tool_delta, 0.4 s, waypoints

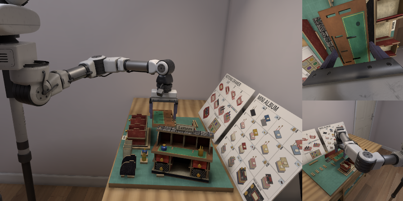R 67 379 1007, 0 100 0, -100 0 2, 95. Base. Camera 506, 1 29 96, 100 -3 0

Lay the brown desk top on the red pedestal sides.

R511584492500500500490
